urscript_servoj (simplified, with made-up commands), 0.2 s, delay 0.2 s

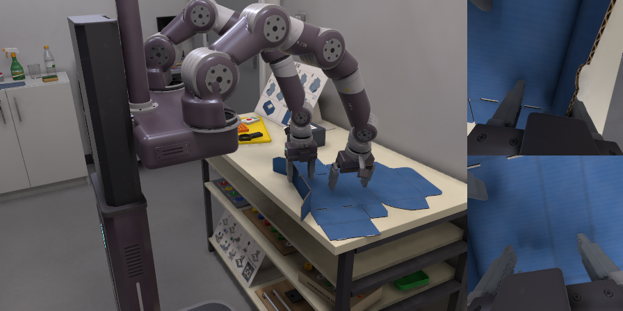R joints 1 56 43 54 43 29 -113, 521 -122 45, 9 33 -94, 96 -28 -1, 94. L joints -27 51 48 59 -12 22 -68, 436 15 29, 4 7 -100, -96 29 -2, 60. Torso joints 788. Base. Camera -245 -1011 635, 37 84 -39, 91 -41 -4
right: servoj([0.0148, 0.9746, 0.7540, 0.9392, 0.7581, 0.5015, -1.9756])
right: rq_move(0)
left: servoj([-0.4771, 0.8971, 0.8319, 1.0256, -0.2082, 0.3860, -1.1946])
left: rq_move(92)
set_torso([0.788])
set_base([0.000, 0.000, 0.0000])

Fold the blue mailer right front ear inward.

right: servoj([0.0371, 0.9107, 0.7689, 0.9831, 0.7425, 0.5157, -1.9813])
left: servoj([-0.4809, 0.9134, 0.8499, 1.0290, -0.2107, 0.3600, -1.1842])
set_base([0.000, 0.000, -0.0002])
